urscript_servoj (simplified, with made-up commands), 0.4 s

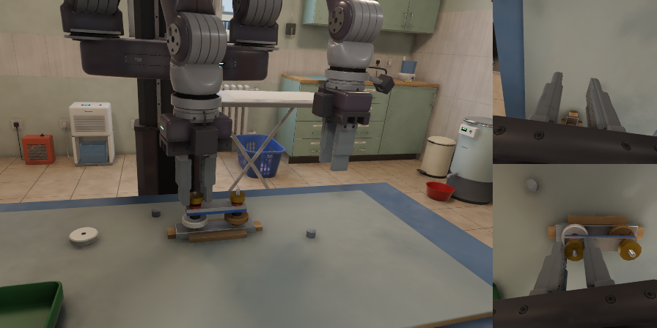R joints -23 46 29 73 0 32 12, 472 -11 81, -1 0 -100, -20 98 0, 25. L joints 6 16 63 65 0 35 -97, 451 233 121, 0 0 -100, 100 -1 0, 33. Torso joints 837. Base. Camera 952 -73 308, -90 27 -34, 26 96 6
right: servoj([-0.4059, 0.8036, 0.5100, 1.2705, 0.0073, 0.5668, 0.2013])
right: rq_move(187)
left: servoj([0.1116, 0.2802, 1.1064, 1.1421, 0.0047, 0.6076, -1.6959])
left: rq_move(166)
set_torso([0.837])
set_base([0.000, 0.000, 0.0000])

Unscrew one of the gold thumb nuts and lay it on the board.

right: servoj([-0.4064, 0.8004, 0.5128, 1.2725, 0.0037, 0.5628, -0.7830])
right: rq_move(199)
set_base([0.000, 0.000, 0.0002])
